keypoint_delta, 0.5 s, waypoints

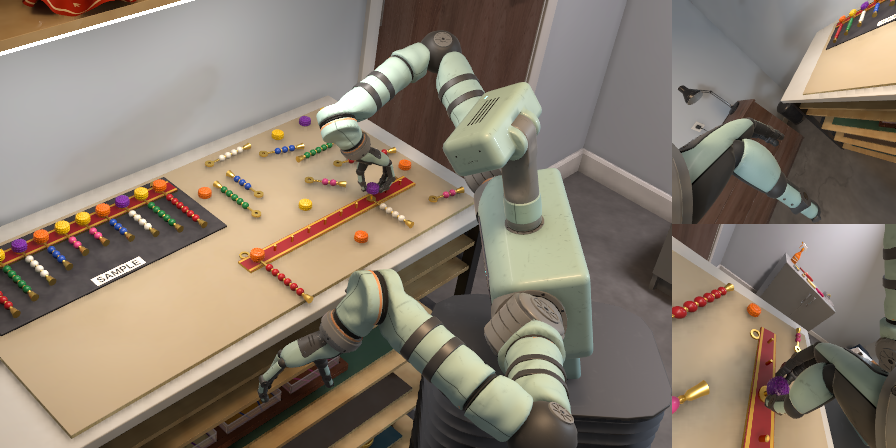R 185 1176 1665, 1 100 0, 97 -1 25, 22, tips 12 22 105, 18 57 105, 3 57 106. L 35 1046 951, 0 100 0, 96 0 27, 81, tips 13 10 103, 18 -89 104, 3 -90 105. Base. Camera 1227, 5 61 79, 100 -9 0

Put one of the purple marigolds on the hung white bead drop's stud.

R502511500514500504486500496t501511497i500496499m500496498 L500500500 B500500500
